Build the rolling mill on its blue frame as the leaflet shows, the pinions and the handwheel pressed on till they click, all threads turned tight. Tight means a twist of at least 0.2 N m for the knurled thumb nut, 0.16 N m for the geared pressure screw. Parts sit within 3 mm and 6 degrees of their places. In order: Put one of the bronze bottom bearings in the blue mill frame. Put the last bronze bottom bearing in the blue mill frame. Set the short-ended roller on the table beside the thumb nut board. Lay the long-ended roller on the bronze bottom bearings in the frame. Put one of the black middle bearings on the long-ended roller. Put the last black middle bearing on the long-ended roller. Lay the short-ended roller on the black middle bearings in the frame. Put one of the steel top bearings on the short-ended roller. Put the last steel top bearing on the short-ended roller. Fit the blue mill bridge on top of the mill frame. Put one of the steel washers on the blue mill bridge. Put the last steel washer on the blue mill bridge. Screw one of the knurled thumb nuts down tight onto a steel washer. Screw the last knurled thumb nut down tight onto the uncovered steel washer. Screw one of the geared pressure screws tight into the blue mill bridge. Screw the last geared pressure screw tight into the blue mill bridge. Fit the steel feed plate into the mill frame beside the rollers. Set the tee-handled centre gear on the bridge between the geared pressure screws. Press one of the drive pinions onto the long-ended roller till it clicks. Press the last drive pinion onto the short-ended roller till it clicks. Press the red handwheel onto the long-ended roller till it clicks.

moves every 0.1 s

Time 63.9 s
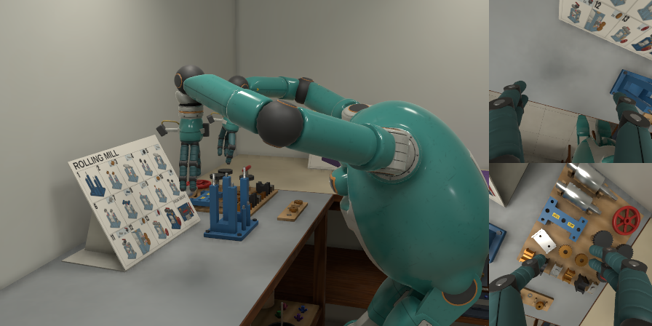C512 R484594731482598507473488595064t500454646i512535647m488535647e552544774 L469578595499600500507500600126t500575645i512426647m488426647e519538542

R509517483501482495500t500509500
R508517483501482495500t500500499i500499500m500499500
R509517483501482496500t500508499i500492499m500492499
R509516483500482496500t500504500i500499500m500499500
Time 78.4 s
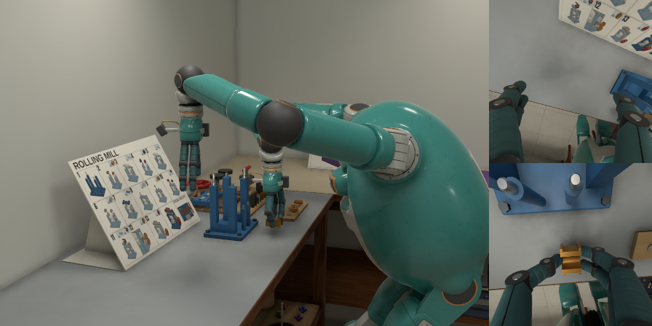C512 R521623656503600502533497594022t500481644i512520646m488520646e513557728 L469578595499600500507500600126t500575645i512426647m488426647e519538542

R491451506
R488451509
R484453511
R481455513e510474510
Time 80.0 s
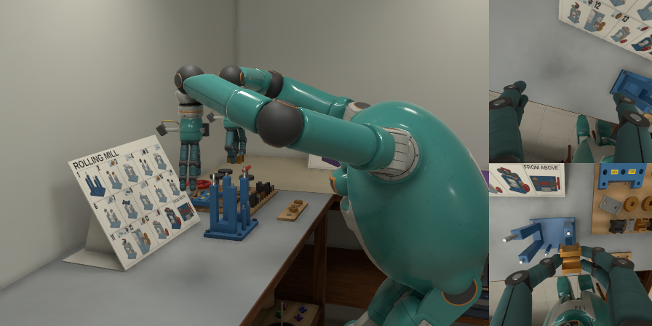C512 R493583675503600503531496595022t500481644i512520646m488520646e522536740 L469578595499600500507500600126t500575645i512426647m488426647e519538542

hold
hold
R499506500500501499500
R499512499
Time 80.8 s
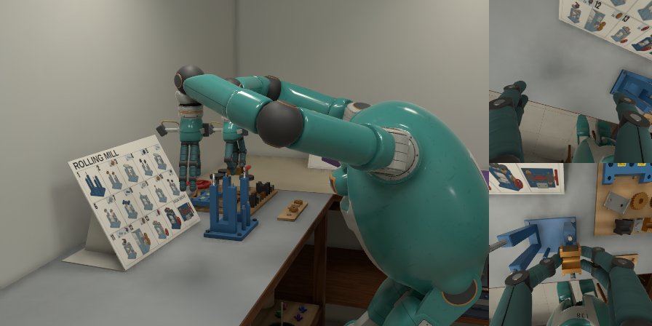C512 R493592675504600504533495594022t500481644i512520646m488520646e521540740 L469578595499600500507500600126t500575645i512426647m488426647e519538542

R500506500
hold
hold
hold
R500501500499500500500
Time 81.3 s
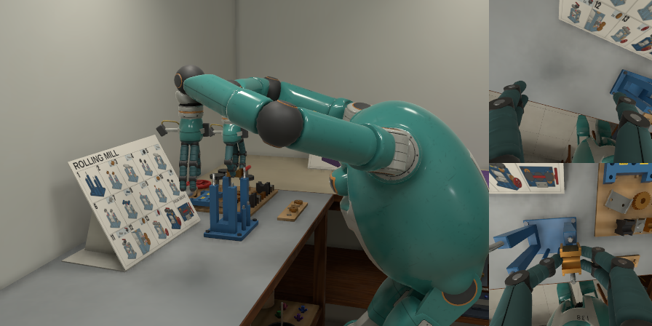C512 R493593675504600504533495594022t500481644i512520646m488520646e521541740 L469578595499600500507500600126t500575645i512426647m488426647e519538542

R500503500
R500504501
R500504501500500501500t500523490m500480492
R500503500
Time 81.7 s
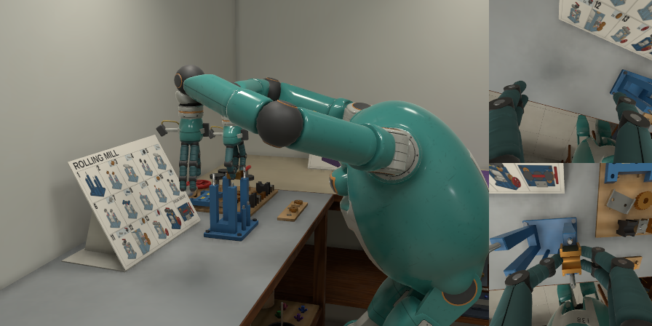C512 R493595675503600503532496595022t500481644i512520646m488520646e521542741 L469578595499600500507500600126t500575645i512426647m488426647e519538542

R500503499
R500503499
hold
hold
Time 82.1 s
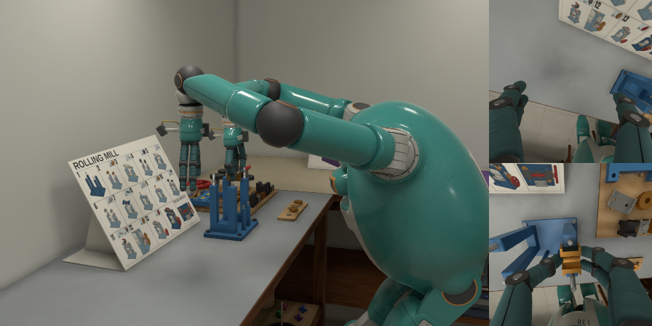C512 R493596675503600503532496595022t500481644i512520646m488520646e521542741 L469578595499600500507500600126t500575645i512426647m488426647e519538542

hold
R500507499
R500516499
R500521499499500500500
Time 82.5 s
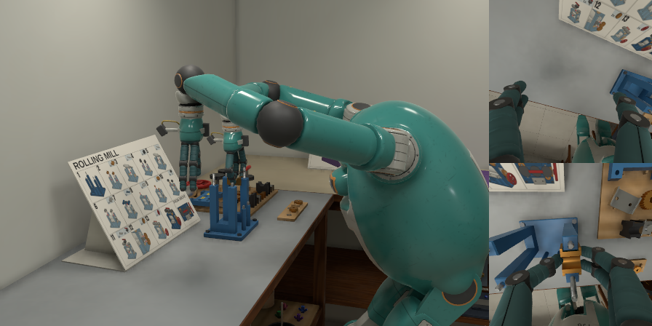C512 R493600675503600503532496595022t500481644i512520646m488520646e520544741 L469578595499600500507500600126t500575645i512426647m488426647e519538542

R500523499
R500524499
R500524499e499510502
R500524499499499500500e499509501
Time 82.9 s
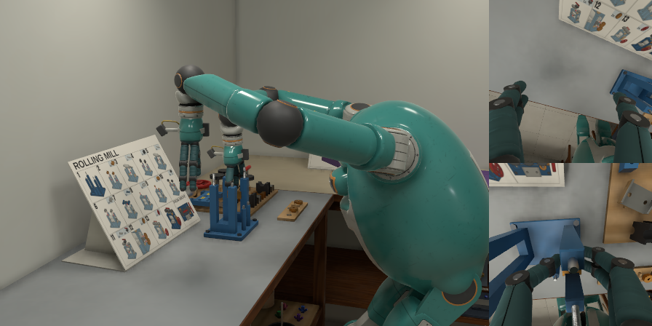C512 R493611675503600502532497595022t500481644i512520646m488520646e520549742 L469578595499600500507500600126t500575645i512426647m488426647e519538542

R500523499
R500520499
R500515499
R500509499
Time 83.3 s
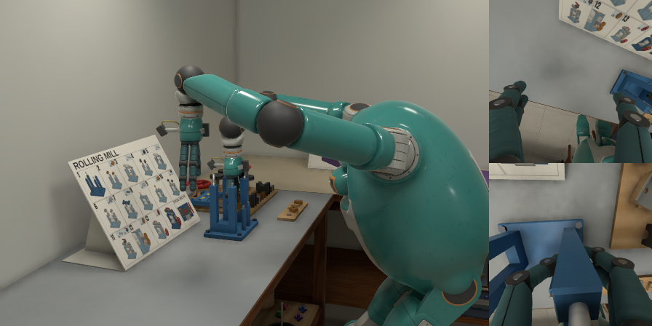C512 R493619675503600502531497595022t500481644i512520646m488520646e519553742 L469578595499600500507500600126t500575645i512426647m488426647e519538542

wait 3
Rt500512496i500489497m500490497
Rt500499500i500499500m500499500
Rt500499500i500501500m500501500
Rt500497500i500503500m500503500
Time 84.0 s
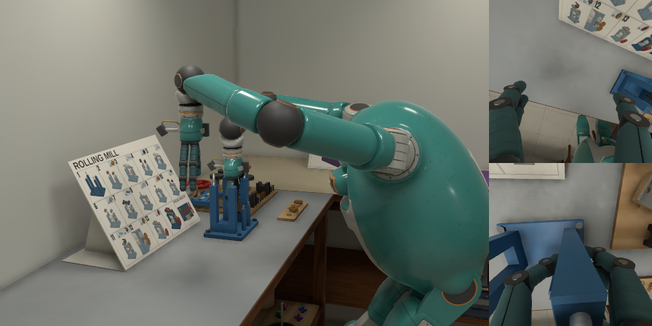C512 R493619675503600502531497595026t500479645i512522647m488522646e519553742 L469578595499600500507500600126t500575645i512426647m488426647e519538542

Rt500497500i500503500m500503500
hold
hold
R500490500t500499500
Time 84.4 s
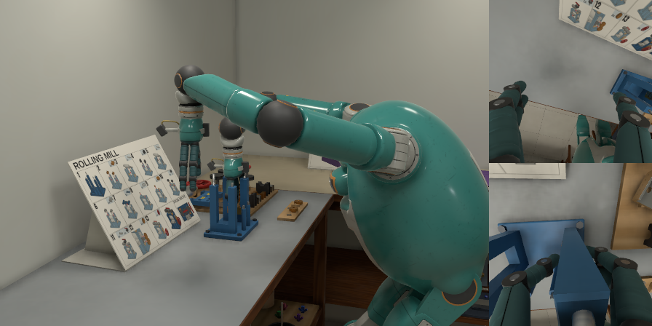C512 R493619675503600502531497595031t500476645i512524647m488524646e519553742 L469578595499600500507500600126t500575645i512426647m488426647e519538542

R500478500t500498500i500501500m500501500
R500465501
R500456500500501500500t500495501i500504500m500504500
R500450500500503501500t500491501i500508500m500508500
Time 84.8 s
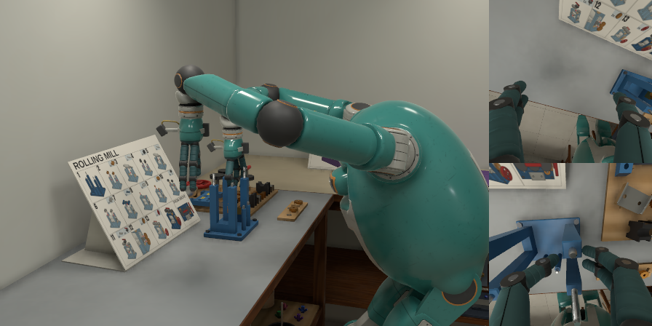C512 R493602675503600501533498595036t500473645i512526647m488526646e520547742 L469578595499600500507500600126t500575645i512426647m488426647e519538542

R500449503500506501500e507473499 Le500500500
R503459512500514500500e511476506
R507474521501523500500
R509494530501529501500
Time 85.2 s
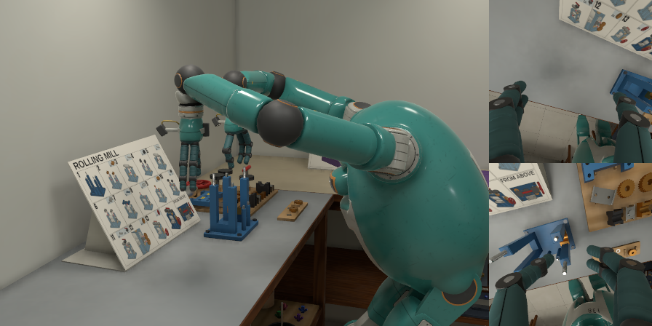C512 R495586681502600501556498583049t500466646i512532647m488532647e525537746 L469578595499600500507500600126t500575645i512426647m488426647e519538542

R510512535500530501500
R512521539500529501500
R513524543500528501500
R514526545501527501500
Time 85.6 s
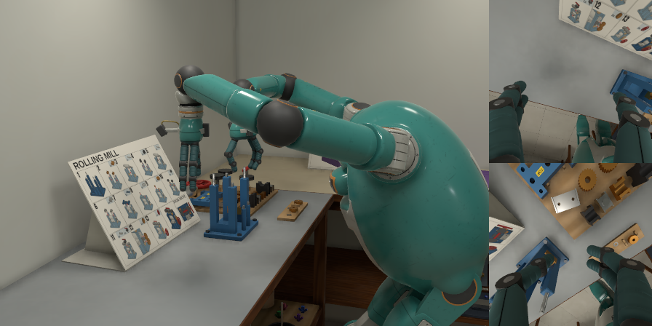C512 R500596699500600500586500550049t500466646i512533647m488533647e536539761 L469578595499600500507500600126t500575645i512426647m488426647e519538542

R514526545500527500500
R513526544500527500500
R514526545500527501500e540503524
R514525545500527501500e540501520
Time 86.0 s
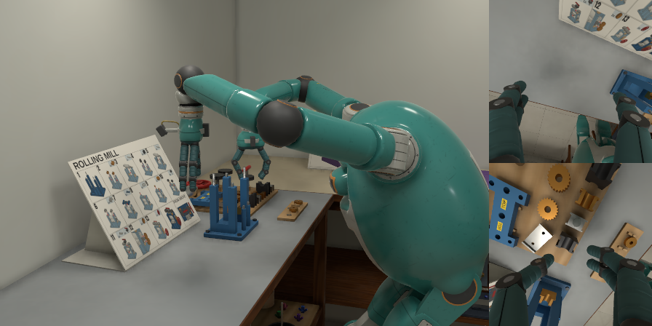C512 R506607719499600500599501511050t500466646i512533647m488533647e553542773 L469578595499600500507500600126t500575645i512426647m488426647e519538542

R514524544500527501500
R513524542500526500500
R512522538500523500500
R508516528500517500500
